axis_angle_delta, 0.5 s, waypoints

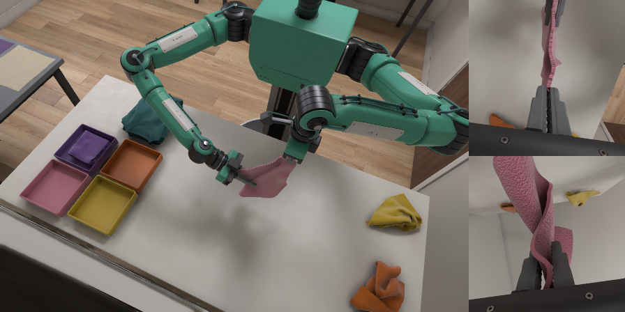R 564 46 180, -3 93 -36, -100 -3 0, 13. L 562 132 402, 0 -1 -100, -100 0 0, 3. Base. Camera 976 118 1049, -47 -17 -86, -41 91 4

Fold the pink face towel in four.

right position: 0.0 -0.3 -0.1; rotation: -0.98 0.21 0.04 1.3; gripper: 1.2
left position: 0.0 0.0 0.1; rotation: 0.55 -0.06 -0.84 0.1; gripper: 0.3
